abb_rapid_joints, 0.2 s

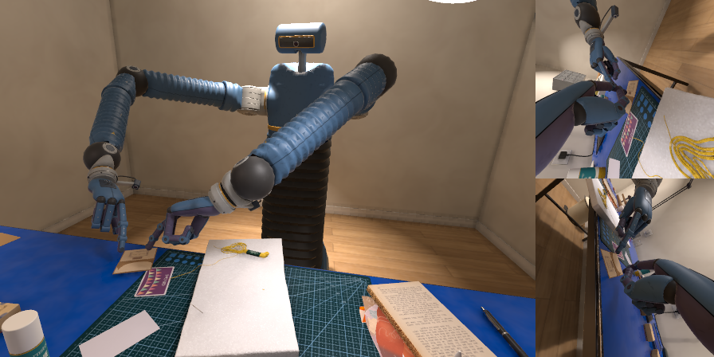R joints 114 51 -130 85 -24 9 99, 929 -366 766, 46 3 -89, 52 80 30, 0, tips 35 90 107, 29 118 142, 5 31 67, -9 29 61. L joints 111 2 -137 58 19 29 63, 960 -171 771, 38 -25 -89, 14 97 -22, 0, tips 35 -90 107, 30 -118 142, 6 -31 68, -9 -29 61. Torso joints 239. Camera 1411 101 1103, -94 -17 -29, -19 98 3
T_ROB_R: MoveAbsJ [113.6,50.6,-129.7,85.2,-24.4,9.2,98.5], vmax, fine, tool0;
T_ROB_R: g_MoveTo 0.0;
T_ROB_R: Set_thumb [34.6,90.2,106.9];
T_ROB_R: Set_index [29.0,118.3,141.9];
T_ROB_R: Set_middle [5.2,30.8,67.4];
T_ROB_R: Set_ring [-9.0,28.5,61.5];
T_ROB_L: MoveAbsJ [111.3,1.8,-136.8,58.4,18.7,29.3,62.8], vmax, fine, tool0;
T_ROB_L: g_MoveTo 0.0;
T_ROB_L: Set_thumb [34.7,-90.3,107.0];
T_ROB_L: Set_index [30.0,-118.5,141.6];
T_ROB_L: Set_middle [5.6,-30.9,67.7];
T_ROB_L: Set_ring [-9.0,-28.5,61.5];
Set_torso [239.3];

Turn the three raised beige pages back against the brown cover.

T_ROB_R: MoveAbsJ [113.4,50.3,-130.0,85.1,-24.3,9.0,98.7], vmax, fine, tool0;
T_ROB_R: Set_thumb [35.3,89.6,107.3];
T_ROB_R: Set_middle [5.1,30.8,67.3];
T_ROB_L: MoveAbsJ [110.6,1.7,-136.4,57.7,18.5,29.6,61.9], vmax, fine, tool0;
T_ROB_L: Set_index [30.0,-118.1,142.0];
T_ROB_L: Set_middle [5.6,-30.9,67.6];
T_ROB_L: Set_ring [-9.0,-28.5,61.4];
